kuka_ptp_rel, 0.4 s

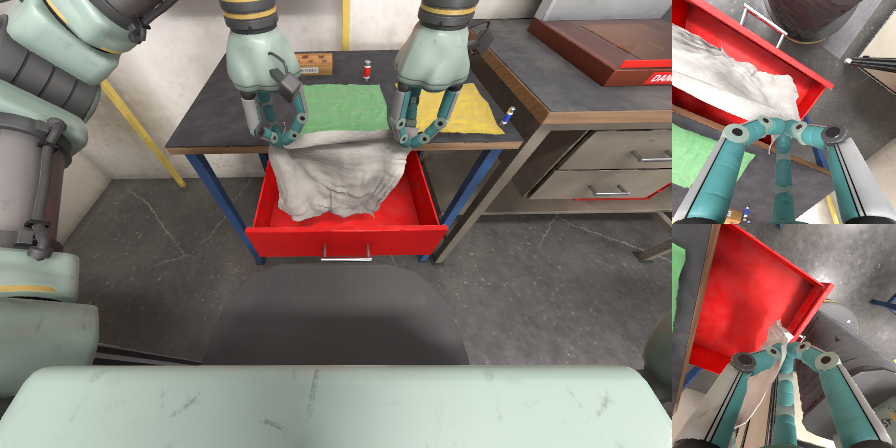R joints 141 23 -127 103 -72 88 31, 441 -139 950, 0 0 -100, -100 0 0, 0, tips 0 -6 148, 8 6 149, -6 6 148. L joints 101 24 -68 101 -134 149 172, 442 79 949, 0 0 -100, -87 50 0, 1, tips 0 8 144, 8 -2 143, -8 -6 145. Torso joints 162. Base. Head 0 55. Camera 97 -17 1188, 57 1 -82, 0 -100 -1

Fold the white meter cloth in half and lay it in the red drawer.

R: PTP_REL {A1 -2.06, A2 -1.56, A3 -0.72, A4 -5.50, A5 -0.53, A6 1.48, A7 -3.91}
R: GRIP(16.5)
L: PTP_REL {A1 0.94, A2 -0.82, A3 -2.44, A4 -5.44, A5 -0.09, A6 -1.98, A7 -4.48}
L: GRIP(0.0)
